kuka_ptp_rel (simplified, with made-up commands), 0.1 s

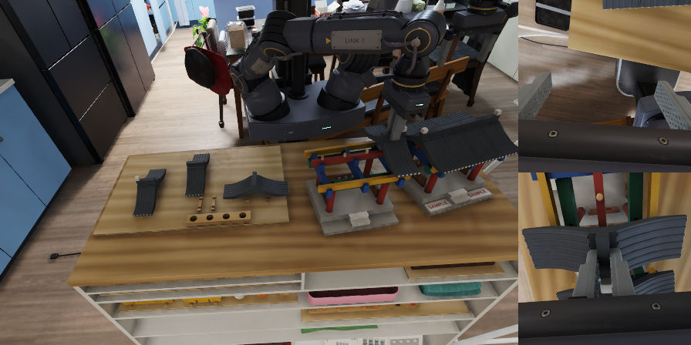R joints -26 61 34 41 -43 98 138, 539 92 224, 0 0 -100, -100 1 0, 11. L joints 1 -5 -10 94 -20 87 -10, 340 373 287, 0 0 -100, 0 -100 0, 110. Torso joints 540. Base. Camera 1066 -274 650, -73 5 -68, 14 99 -8

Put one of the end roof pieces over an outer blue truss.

R: PTP_REL {A1 0.16, A2 0.04, A3 -0.07, A4 0.50, A5 0.04, A6 -0.47, A7 0.16}
R: GRIP(0.0)
